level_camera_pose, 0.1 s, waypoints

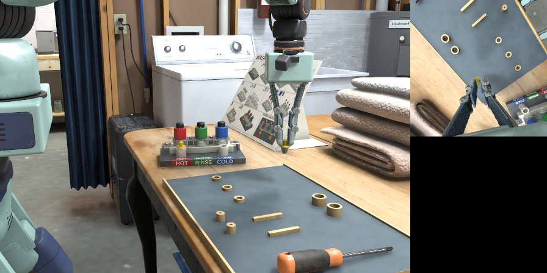R 178 227 884, 1 100 0, -100 1 6, 11. Camera 1112, 0 25 97, 100 0 0
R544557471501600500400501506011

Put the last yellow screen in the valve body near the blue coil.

R529557493500600500400500507009
